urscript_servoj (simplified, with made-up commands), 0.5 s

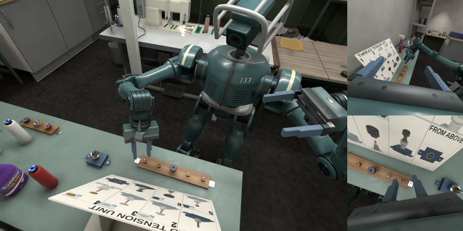R joints 80 37 -55 96 -107 103 5, 537 -173 948, 31 12 -94, 70 -71 14, 38. L joints 66 43 -4 119 -80 80 1, 397 159 1200, 45 -87 -20, -89 -44 -8, 110. Torso joints 261. Base. Camera 776 65 1509, -60 -30 -74, -46 89 2
right: servoj([1.3877, 0.6435, -0.9619, 1.6752, -1.8682, 1.7916, 0.0914])
right: rq_move(167)
left: servoj([1.1482, 0.7520, -0.0669, 2.0687, -1.3884, 1.4030, 0.0234])
left: rq_move(0)
set_torso([0.261])
set_base([0.000, 0.000, 0.0000])

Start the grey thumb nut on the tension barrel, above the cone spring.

right: servoj([1.5767, 0.4606, -1.2680, 1.5455, -1.6446, 1.7681, -0.0479])
left: servoj([1.1185, 0.7552, -0.0562, 2.0844, -1.3896, 1.3953, 0.0160])
set_torso([0.268])
